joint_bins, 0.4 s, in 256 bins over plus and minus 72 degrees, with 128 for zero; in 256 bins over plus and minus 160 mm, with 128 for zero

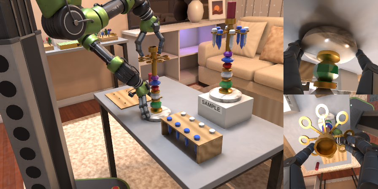R joints -53 8 98 -19 -73 -149, 395 147 308, -4 -2 -100, -92 -39 4, 70, tips 0 -44 145, 12 45 146, -12 42 147. L joints -22 -10 59 -65 -40 -36, 391 154 16, 39 -24 -89, 46 89 -4, 123, tips 0 68 146, 12 -72 147, -12 -73 147. Torso joints 827. Base. Camera 379 -888 538, -3 92 -39, 100 1 -7

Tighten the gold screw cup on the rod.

129 127 132 129 128 125 113 128 132 128 128 124 128 128 125 128 128 128 128 128 128 128 220 128 128 128 128 128 128 128 128 128 128 128 128 128
